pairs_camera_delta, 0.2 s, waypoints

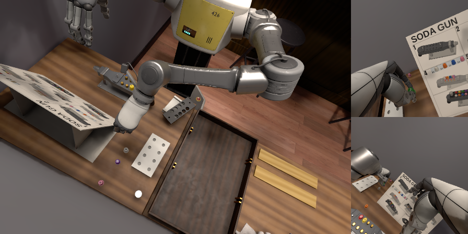R -223 -256 512, -19 41 89, -34 82 -46, 104, tips 9 -10 133, 25 112 135, 7 113 135, -11 113 131. L -187 28 625, -38 33 87, 36 -81 46, 2, tips 17 -39 133, 17 -65 135, 7 -49 68, -11 -46 60. Base. Camera 766, 19 -42 -89

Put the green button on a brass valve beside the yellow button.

R: position x=-1 y=+0 z=+0 rotation rx=+0.0 ry=-0.1 rz=+0.1 | L: position x=-4 y=-97 z=+41 rotation rx=-2.8 ry=+7.5 rz=+15.9 grip=-2 thumb thumb_x=+4 thumb_y=-30 thumb_z=-14 index index_x=+6 index_y=+30 index_z=-15 middle middle_x=+0 middle_y=+0 middle_z=+0 ring ring_x=+0 ring_y=-1 ring_z=+0 | base forward=-1 left=+0 turn_left=+0.0
